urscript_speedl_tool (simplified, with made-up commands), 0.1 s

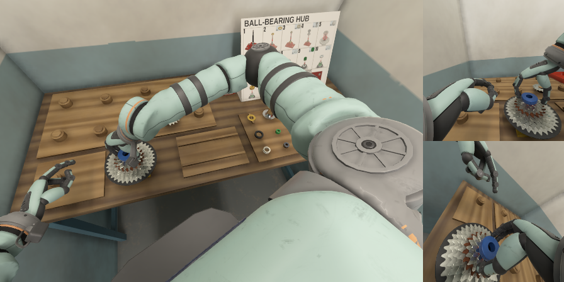R -221 477 250, 1 100 -1, -96 1 27, 54, tips 12 6 104, 18 72 105, 3 72 105. L -294 439 151, 46 71 54, 61 19 -77, 0, tips 28 -65 80, 24 -92 101, 4 -34 54. Base. Camera 577, 4 84 54, 100 -5 0

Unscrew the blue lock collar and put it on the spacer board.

right: speedl(in_tool([0.000, 0.000, 0.000, -0.01, 0.01, 1.99]), a=5)
right: rq_move(83)
right: set_thumb([0.000, 0.000, 0.000])
right: set_index([0.000, 0.000, 0.000])
right: set_middle([0.000, 0.000, 0.000])
left: speedl(in_tool([0.000, 0.000, 0.000, 0.00, 0.00, 0.00]), a=5)
left: rq_move(255)
left: set_thumb([0.000, 0.000, 0.000])
left: set_index([0.000, 0.000, 0.000])
left: set_middle([0.000, 0.000, 0.000])
set_base([0.000, 0.000, 0.00])
